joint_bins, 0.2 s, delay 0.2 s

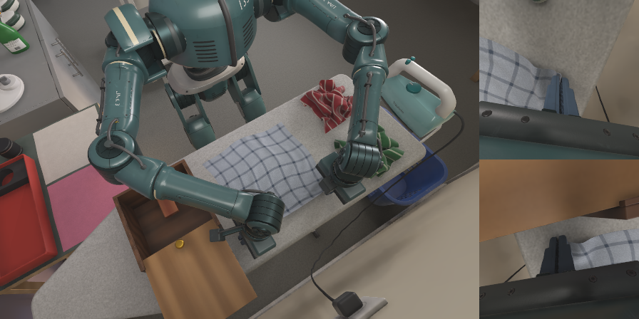R joints 93 28 -99 70 -92 95 -47, 551 -222 142, -8 -22 -97, -100 4 8, 2. L joints 91 6 -97 53 98 -89 -44, 562 36 142, -8 1 -100, 100 -3 -8, 3. Torso joints 354. Base. Camera 660 -255 813, -40 19 -90, 52 85 -6

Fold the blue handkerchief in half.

139 140 133 157 137 140 144 12 141 141 130 161 138 123 148 0 128 128 128 128
